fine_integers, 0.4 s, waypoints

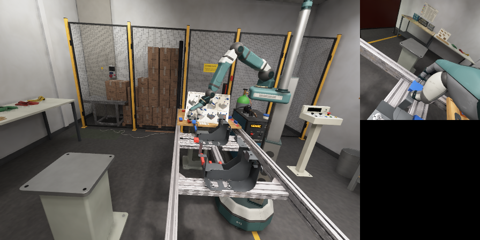R 483 414 134, -9 18 -98, 89 45 0, 23, tips 15 27 124, 21 65 125, 4 65 125. Base. Camera 103 1436 517, 41 -85 -34, -89 -45 5
48330,41433,13425,-15530,-25223,-1564,2258,1497,2704,12422,2072,6450,12530,357,6474,12520,0,0,0

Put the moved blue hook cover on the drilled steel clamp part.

48302,41410,12843,-15524,-25223,-1580,772,1633,4596,11835,2072,5160,12128,390,5839,12301,-2,0,2
